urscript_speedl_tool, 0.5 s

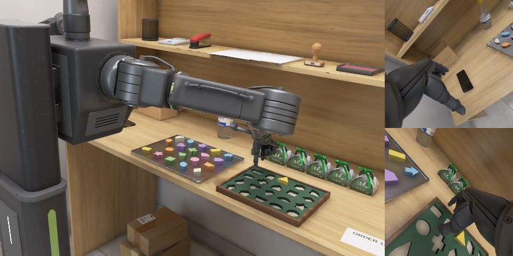R 248 487 1094, 0 100 0, 52 0 86, 33, tips 13 8 104, 13 70 105, 5 37 63, -9 34 55, -18 33 50. L -391 271 1424, 0 100 0, -66 0 -75, 81, tips 13 10 103, 18 -89 104, 3 -90 105, -11 -90 102, -24 -88 86. Base. Camera 552, 2 33 94, 100 -5 0

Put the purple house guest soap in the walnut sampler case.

speedl(in_tool([0.233, 0.024, 0.027, 0.00, 0.00, -0.57]), a=5) # right
rq_move(165) # right
set_thumb([0.000, 0.000, 0.000]) # right
set_index([-0.002, -0.005, 0.000]) # right
set_middle([0.000, 0.000, 0.000]) # right
set_ring([0.000, -0.002, 0.000]) # right
set_little([-0.001, -0.002, 0.000]) # right
speedl(in_tool([-0.001, 0.000, 0.000, 0.00, 0.00, 0.00]), a=5) # left
rq_move(0) # left
set_thumb([0.000, 0.000, 0.000]) # left
set_index([0.000, 0.000, 0.000]) # left
set_middle([0.000, 0.000, 0.000]) # left
set_ring([0.000, 0.000, 0.000]) # left
set_little([0.000, 0.000, 0.000]) # left
set_base([0.000, 0.000, 0.000])
